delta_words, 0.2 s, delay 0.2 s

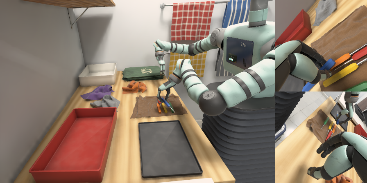R 156 373 1088, 0 100 0, -2 0 -100, 34, tips 13 16 104, 18 62 105, 3 62 105. L 122 416 764, 0 100 -1, 98 0 22, 10, tips 13 -28 104, 17 -51 105, 4 -51 106. Base. Camera 1258, -2 43 90, 100 5 0

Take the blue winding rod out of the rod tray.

R right 0 open 1t500500500i500499500m500500500 L right 11 down 1 away 71 cw 8 close 10t502481492i500512495m500508496 B500500500
